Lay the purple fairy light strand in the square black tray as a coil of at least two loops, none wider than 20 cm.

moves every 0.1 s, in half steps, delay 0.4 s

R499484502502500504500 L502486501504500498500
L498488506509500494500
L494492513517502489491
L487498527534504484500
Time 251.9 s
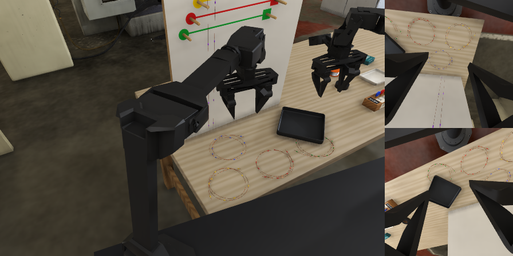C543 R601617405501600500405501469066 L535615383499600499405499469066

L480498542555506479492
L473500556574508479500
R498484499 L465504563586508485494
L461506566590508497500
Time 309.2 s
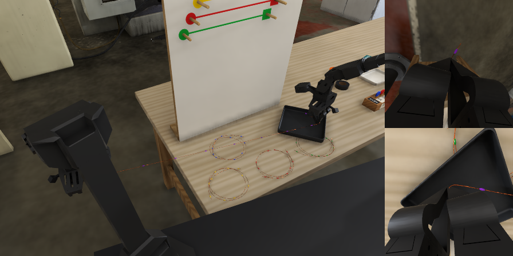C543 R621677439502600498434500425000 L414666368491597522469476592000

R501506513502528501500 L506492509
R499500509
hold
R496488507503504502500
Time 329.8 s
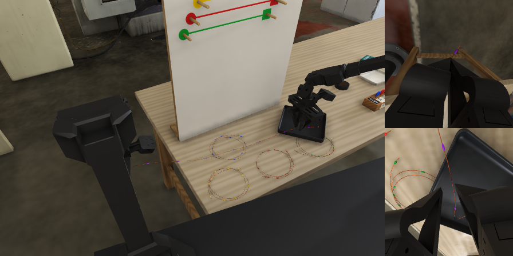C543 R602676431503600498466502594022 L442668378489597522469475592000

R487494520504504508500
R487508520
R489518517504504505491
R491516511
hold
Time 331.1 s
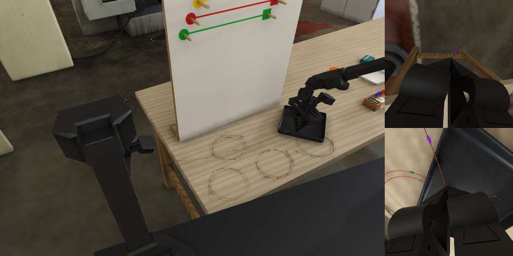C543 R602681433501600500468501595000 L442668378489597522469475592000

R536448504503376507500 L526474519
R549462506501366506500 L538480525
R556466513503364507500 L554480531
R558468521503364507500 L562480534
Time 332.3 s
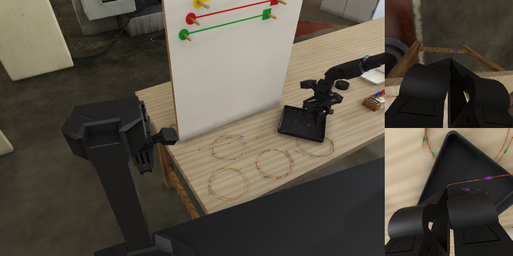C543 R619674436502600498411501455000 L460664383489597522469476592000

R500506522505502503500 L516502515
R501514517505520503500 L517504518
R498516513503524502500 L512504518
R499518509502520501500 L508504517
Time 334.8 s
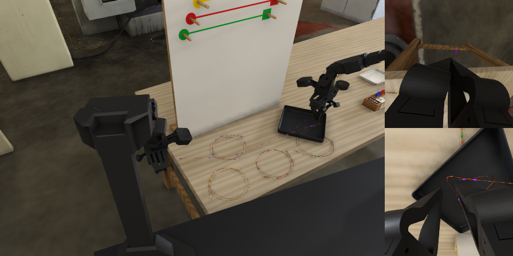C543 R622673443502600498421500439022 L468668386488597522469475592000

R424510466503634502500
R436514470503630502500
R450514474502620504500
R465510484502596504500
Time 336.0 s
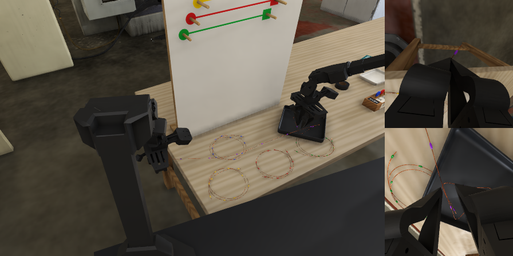C543 R603675432501600499466501594022 L468668386488597522469475592000

R495530489501500503491
R496520495
hold
R496500499
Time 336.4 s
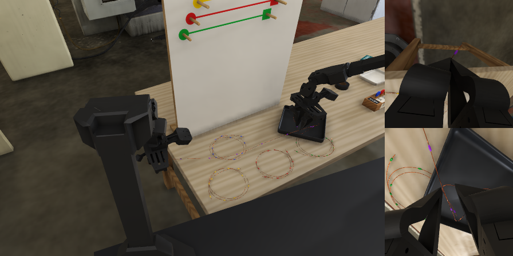C543 R602676432501600500468500595022 L468668386488597522469475592000

R496496499502500501487
hold
R496490499 L499490512
R497464498502492501500 L499478516
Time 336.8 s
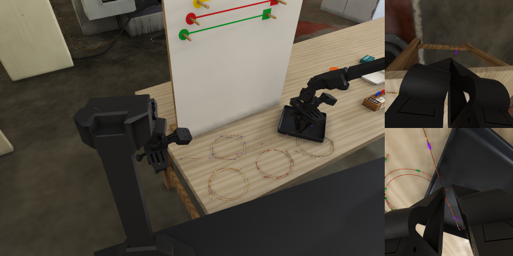C543 R602680431500600500467500595013 L468668386488597522469475592000

R499438497502478501500 L500468519
R510432499502442504500 L505466522506502499500
R518436505503406507500 L513468523509502501500
R534454510503380507500 L527472528513504502500
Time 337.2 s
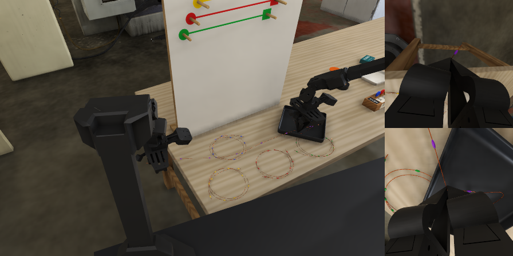C543 R603680431500600500468500595000 L468668386488597522469475592000

R544468520503372507500 L543476533515508503500
R551472531503368507500 L557478537517512504500
R552474541503368507500 L564480537517512504500
R551474550503368507500 L567482537517510504500
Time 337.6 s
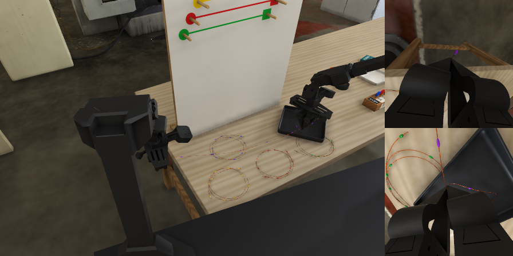C543 R606675430502600499435502576000 L469667387489597521470476592000

R547476560503370507500 L565484536517510504500
R541474561503370507500 L557490533515510503500
R529474558503372507500 L553494532512510503500
R522476550504386505500 L538496530511508502500
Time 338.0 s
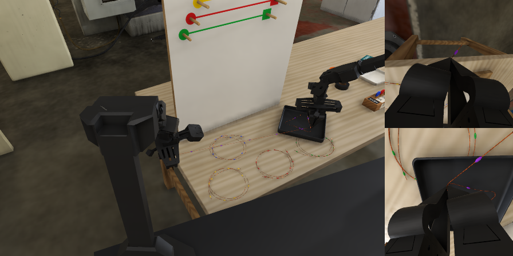C543 R614675432502600499400502507000 L478666390489596527474471592000

R514480545506408506500 L527498525
R509486537506444506500 L519498522507504500500
R505496529 L517500521507504500500
R502504523505504503500 L516500520
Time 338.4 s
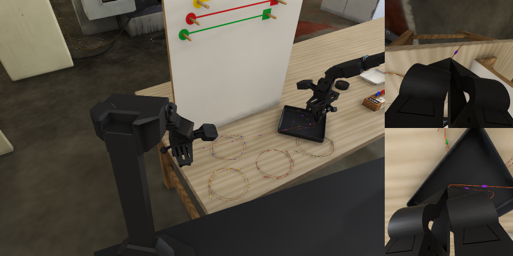C543 R620675439502600498424500435000 L488666393489594534480465591000

R500512519503520502500 L516502520507502500500
R500516514502524501500 L512502518
R497514512503520502500 L511500517
R495510511 L507500514
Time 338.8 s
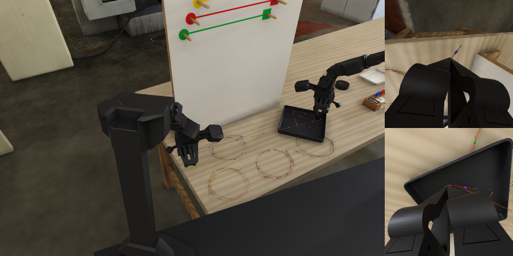C543 R622675442500600499449499414000 L492667395489593536482463591000

R493510510503506502522 L507498512504502501500
L507496512
hold
hold
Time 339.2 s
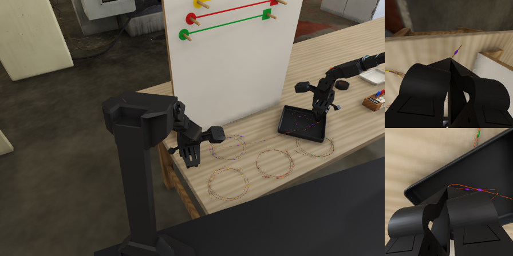C543 R623679443501600499439500420000 L493669396489592536483462591000

R493486510502504504500
R492454512502516504500
R488420514502536504500
R483404515504564505500
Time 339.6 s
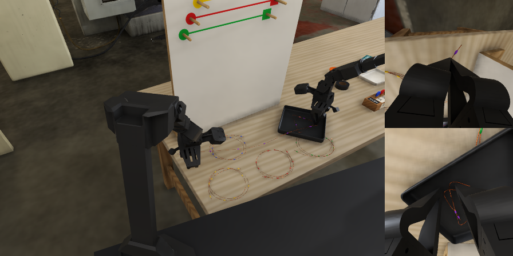C543 R623681443501600499438500421022 L493670396489592537483462591000

R473404516508588506500
R462430503508610506500
R446452491507622504500
R430466475507630504500
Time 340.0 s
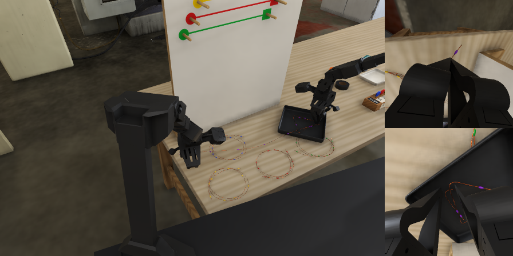C543 R623678443503600497430500429022 L493670396489592537483462591000

R418476465507632504500
R417494459505632503500
R420508457502630504500
R433512463502624504500
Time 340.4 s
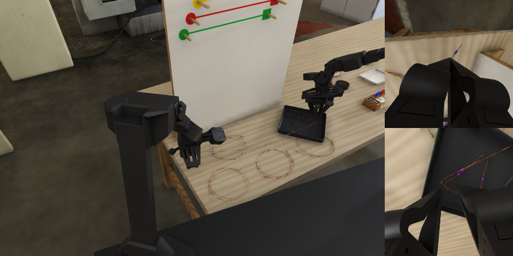C543 R619670443502600498401502487022 L493670396489592537483462591000

R447512472502616504500
R462508482502594504500
R472506491502568504500
R479500498502538504500
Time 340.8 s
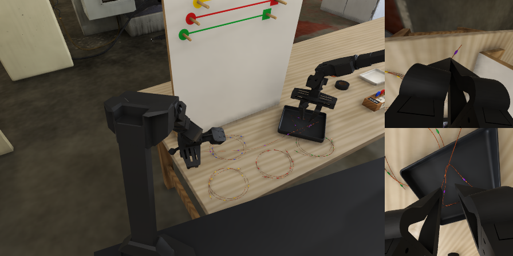C543 R607671436501600499421501561022 L493670396489592537483462591000

hold
hold
R488488504
R488490504
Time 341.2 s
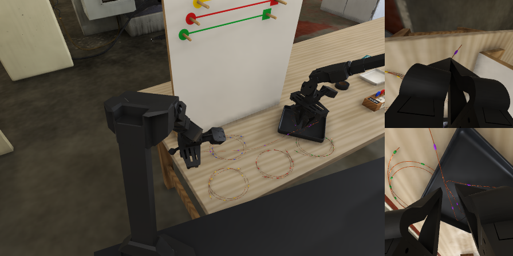C543 R603674432501600499462501593022 L493670396489592537483462591000

R490500501502498504500
R492512497502494504500
R495524497
R495530497501494503491
R496522499
hold
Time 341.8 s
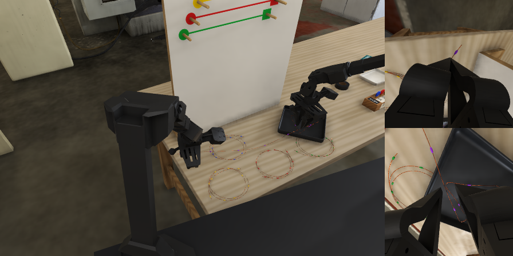C543 R603675432501600499466501594022 L493670396489592537483462591000

hold
R496496499502500501487
hold
R497490501502498501500 L505490511
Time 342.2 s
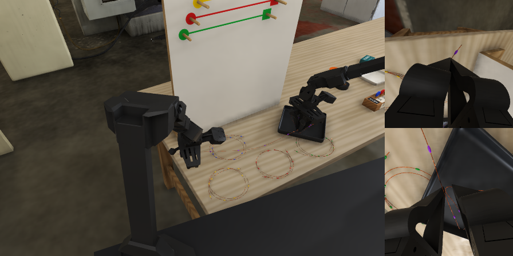C543 R602680432500600500464500593013 L493670396489592537483462591000

R497466501502492501500 L508476510
R502442501502480501500 L509464511506502499500
R512434501502446504500 L517460514
R518434505503410507500 L523460523511504498500
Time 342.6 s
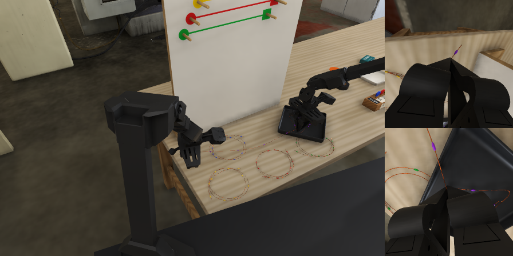C543 R602680432500600500464500593000 L493670396489592537483462591000

R534450510503384507500 L536466529513504499500
R548464518503376507500 L547474534516506498500
R555468529503374507500 L561478535517510499500
R557470540503374507500 L566486534516512501500
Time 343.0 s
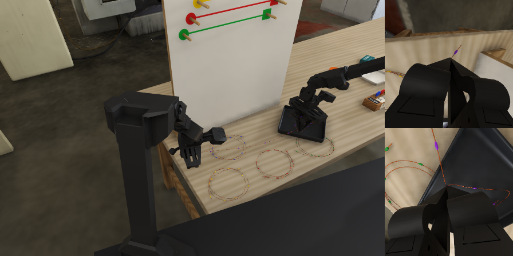C543 R604678431502600499453502588000 L494669395488593536484463591000

R554472552503376507500 L567490532515512503500
R551472560503376507500 L566490534513510502500
R542474564503374507500 L560492532512510501500
R533476563504378505500 L551492531509508501500
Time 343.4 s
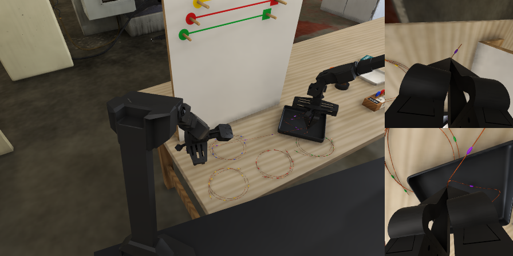C543 R611675431502600499407502536000 L500666398490591541486458590000

R522480553506392506500 L537494527507506500500
R514484548506414506500 L524494525
R507490536504446505500 L516496523504502501500
R503498528505476503500 L513498520
